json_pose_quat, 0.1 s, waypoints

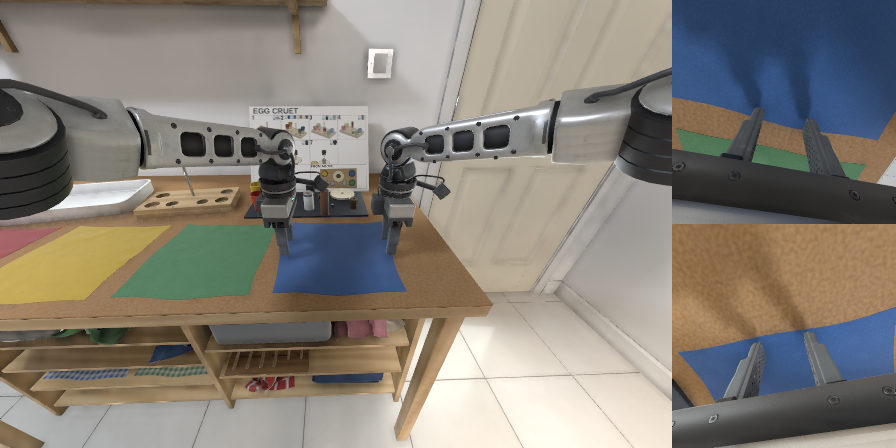R 525 -179 25, 0 0 -100, -99 11 0, 44. L 549 51 25, 0 0 -100, -99 11 0, 44. Base. Head -7 31. Camera 129 -11 325, 85 -10 -52, -12 -99 0
{"right": {"position": [0.525, -0.179, 0.025], "rotation": [0.000, 0.668, -0.744, 0.001], "gripper": 0.044}, "left": {"position": [0.549, 0.051, 0.025], "rotation": [0.000, -0.668, 0.744, 0.001], "gripper": 0.044}, "base": [0.000, 0.000, 0.000], "head": [-0.121, 0.549]}

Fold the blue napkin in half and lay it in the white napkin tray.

{"right": {"position": [0.525, -0.178, 0.019], "rotation": [0.000, 0.667, -0.745, 0.001]}, "left": {"position": [0.548, 0.051, 0.018], "rotation": [-0.001, -0.669, 0.743, 0.000]}, "head": [-0.111, 0.553]}
